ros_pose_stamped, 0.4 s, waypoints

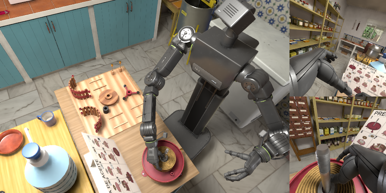R 583 143 927, -27 53 -81, 87 49 3, 28, tips 13 11 104, 13 66 105, 6 37 53, -8 36 47, -19 35 43. L 486 346 1217, 49 -73 -49, -86 -49 -12, 81, tips 13 10 103, 18 -89 104, 3 -89 105, -11 -90 102, -24 -88 86. Base. Camera 913 269 1960, -44 -39 -81, -73 68 6
right_pose: {position: {x: 0.5833, y: 0.1433, z: 0.9273}, orientation: {x: -0.475, y: -0.824, z: -0.169, w: 0.260}}
right_gripper: {position: 0.0275}
right_thumb: {thumb_x: 0.0128, thumb_y: 0.0114, thumb_z: 0.1042}
right_index: {index_x: 0.0128, index_y: 0.0657, index_z: 0.1051}
right_middle: {middle_x: 0.0057, middle_y: 0.0373, middle_z: 0.0527}
right_ring: {ring_x: -0.0084, ring_y: 0.0358, ring_z: 0.0470}
right_little: {little_x: -0.0185, little_y: 0.0353, little_z: 0.0426}
left_pose: {position: {x: 0.4861, y: 0.3456, z: 1.2166}, orientation: {x: 0.730, y: -0.458, z: 0.463, w: 0.208}}
left_gripper: {position: 0.0806}
left_thumb: {thumb_x: 0.0126, thumb_y: 0.0103, thumb_z: 0.1033}
left_index: {index_x: 0.0177, index_y: -0.0890, index_z: 0.1043}
left_middle: {middle_x: 0.0033, middle_y: -0.0895, middle_z: 0.1053}
left_ring: {ring_x: -0.0106, ring_y: -0.0901, ring_z: 0.1021}
left_little: {little_x: -0.0236, little_y: -0.0879, little_z: 0.0857}
base: {forward: 0.0000, left: 0.0000, turn_left: 0.000}

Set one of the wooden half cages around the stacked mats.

right_pose: {position: {x: 0.5968, y: 0.0927, z: 0.9575}, orientation: {x: -0.476, y: -0.826, z: -0.166, w: 0.251}}
right_gripper: {position: 0.0280}
right_thumb: {thumb_x: 0.0129, thumb_y: 0.0113, thumb_z: 0.1042}
right_index: {index_x: 0.0128, index_y: 0.0667, index_z: 0.1051}
right_middle: {middle_x: 0.0057, middle_y: 0.0361, middle_z: 0.0589}
right_ring: {ring_x: -0.0084, ring_y: 0.0347, ring_z: 0.0517}
right_little: {little_x: -0.0180, little_y: 0.0338, little_z: 0.0462}
left_pose: {position: {x: 0.4858, y: 0.3454, z: 1.2167}, orientation: {x: 0.730, y: -0.458, z: 0.462, w: 0.207}}
base: {forward: -0.0001, left: -0.0001, turn_left: 0.000}
